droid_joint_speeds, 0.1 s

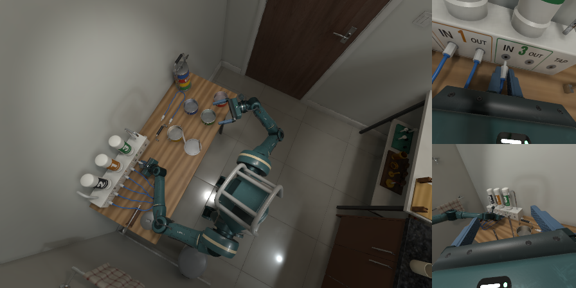R joints -28 54 71 127 -54 60 -29, 344 -364 384, 76 65 -7, 65 -76 -1, 110. L joints 73 13 -94 69 -160 55 82, 685 44 51, 82 -1 -57, -2 -100 0, 15. Torso joints 421. Base. Camera 182 92 1375, 9 -28 -95, -90 -44 5

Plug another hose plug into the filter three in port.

[0.00, 0.00, -0.01, -0.01, 0.00, 0.00, -0.01, 0.00, 0.00, -0.01, 0.00, -0.02, 0.00, -0.01, 0.00, 1.00, 0.000, 0.000, 0.000, 0.00]
